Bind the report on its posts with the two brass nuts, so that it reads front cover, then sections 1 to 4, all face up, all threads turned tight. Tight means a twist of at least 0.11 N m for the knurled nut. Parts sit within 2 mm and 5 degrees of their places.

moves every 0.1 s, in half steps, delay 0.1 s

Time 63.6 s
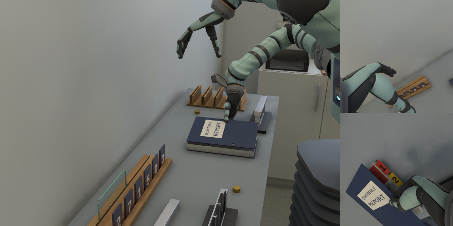C521 R550631568472523407509597521000t512533604i518542605m502543605e621564632 L522559510500600500600500497080t513510603i518411604m503410605e563517436

Ri496470480m503487492
R502498499
hold
Rt506537476m501488493
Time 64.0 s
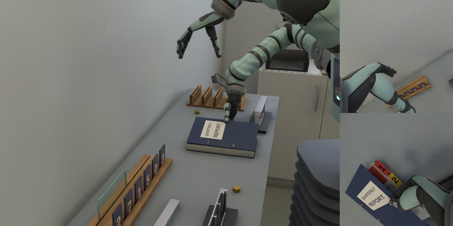C521 R551632568471526408510597524000t512533604i518541605m503543605e621564632 L522559510500600500600500497080t513510603i518411604m503410605e563517436

R501496497502500499500t504529484i497477486m501491495
R501500497508500499500t501511496i499492496m500497498
R503502497514498496500t500499500i500501500m499500500
R503500497516498496500t500499500i500501500m499501500
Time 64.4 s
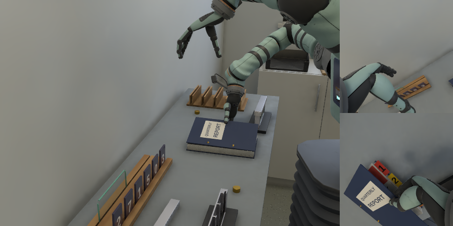C521 R551632568472530409511595528000t512533604i518543606m504544605e620564632 L522559510500600500600500497080t513510603i518411604m503410605e563517436

R501496497517500495500t500498500i500501500m499501500
R502496499517502495500t500498500i500501500m499502500
R501496502514500496500t500495500i500506500m500506500
R505496511508500499500t500490500i499515499m500512500
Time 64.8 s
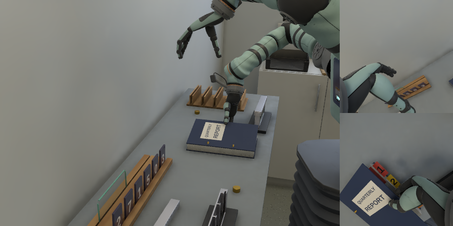C521 R551633568473542413514591539003t512530604i518545606m503546605e618563632 L522559510500600500600500497080t513510603i518411604m503410605e563517436

R507496521t500485501i499522498m501515500
R507492532t500484500i499520498m500515500
R509486537t500491500i500510500m501512500
R509474537i500502501m500506500
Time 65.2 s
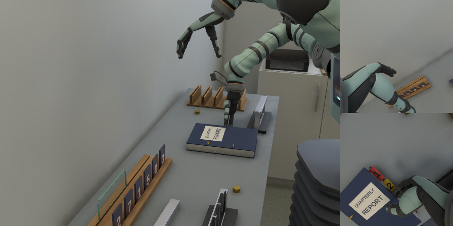C521 R552632574473544414515590541038t512514605i517567604m503563605e620557631 L522559510500600500600500497080t513510603i518411604m503410605e563517436

R506458534502500499500m500502500
R500450537508498499500
R490448543518494497500
R476444562533488497500
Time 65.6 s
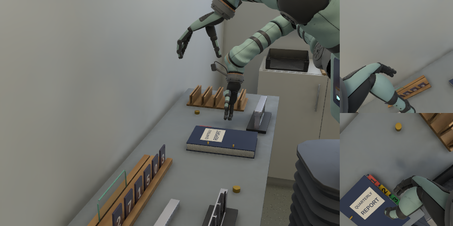C521 R552624583475548416515588546042t512512604i517567605m503567605e623547629 L522559510500600500600500497080t513510603i518411604m503410605e563517436

R463442578546484496500
R457452585552482496500
R457466583555480497500
R458482576556480498500
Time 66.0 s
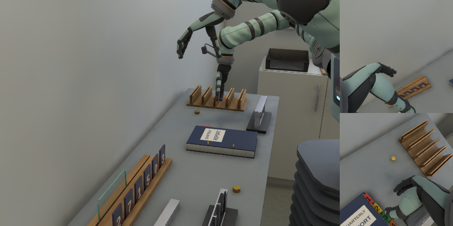C521 R544614602487575435510566574042t512512604i517567605m503567605e618552630 L522559510500600500600500497080t513510603i518411604m503410605e563517436

R460494571556480498500
R462506564556478498500
R463520557556478498500
R464544543556480498500
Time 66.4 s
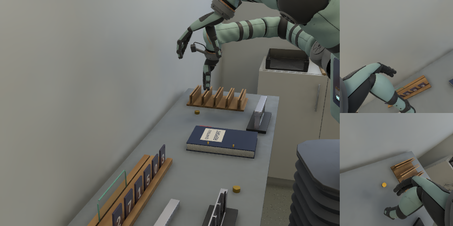C521 R535615619496595469497531595042t512512604i517567605m503567605e609562630 L522559510500600500600500497080t513510603i518411604m503410605e563517436

R468562526551482498500
R480566510534488499500
R493558499516494502500
R500544496507496501500
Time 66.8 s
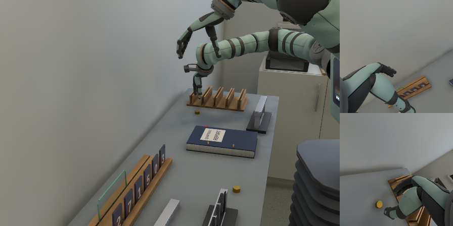C521 R530628625500600498486502599042t512512604i517567605m503567605e603574628 L522559510500600500600500497080t513510603i518411604m503410605e563517436

R503528497
R503512497
R503502497
hold
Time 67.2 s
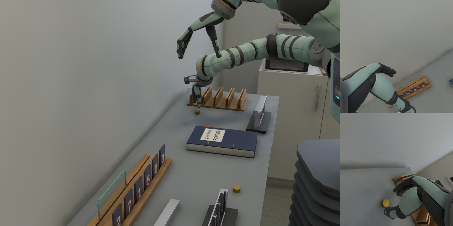C521 R530634625500600500485500599042t512512604i517567605m503567605e603576628 L522559510500600500600500497080t513510603i518411604m503410605e563517436

hold
hold
R500516500t501505500i500495500m500495500
R499536503498502501500
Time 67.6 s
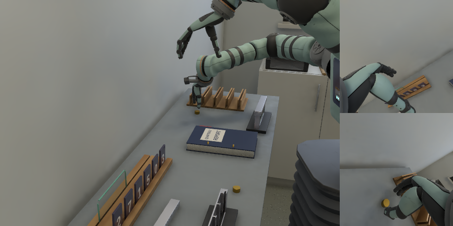C521 R529636625500600500485500599040t512513604i517566605m503566605e602577627 L522559510500600500600500497080t513510603i518411604m503410605e563517436

R500536500t500505500i501495500m500495500
R501522497t500504500i501495500m500495500
R503510497t500504500i500495500m500495500
Rt500504500i500495500m500495500
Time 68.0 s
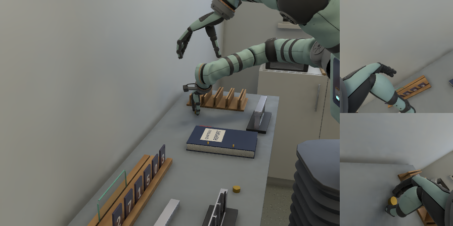C521 R529642626500600500486500599028t513519604i518560605m503559605e602581627 L522559510500600500600500497080t513510603i518411604m503410605e563517436

Rt500504500i500495500m500495500
Rt500504500i500494500m500495500
Rt500504500i500494500m500495500
Rt500504500i500494500m500495500
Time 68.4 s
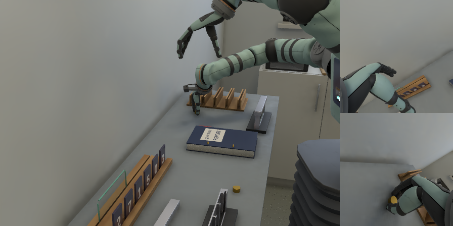C521 R529642626500600500486500599018t513523605i518554606m503553605e602581627 L522559510500600500600500497080t513510603i518411604m503410605e563517436

Rt500505500i500494500m500494500
Rt499500500i500493500m500499500
Rt500503499i500497499m500499499
Rt500508498i499496498m500498499
